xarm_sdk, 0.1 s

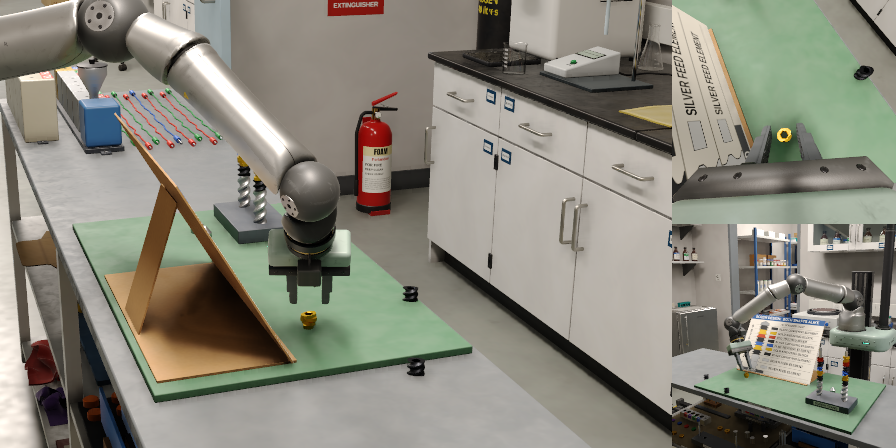R 600 -309 63, 18 50 -85, 94 -35 0, 35. Base. Camera 97 -1693 661, 35 88 -32, 93 -36 1
arm.set_servo_cartesian([599.5, -309.1, 63.0, -179.9, -32.1, 69.7])
arm.set_gripper_position(268)
base.move(0.0, 0.0, 0.0)

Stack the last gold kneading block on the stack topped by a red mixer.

arm.set_servo_cartesian([598.8, -309.8, 44.0, -179.9, -32.1, 69.7])
base.move(0.0, -0.1, 0.0)
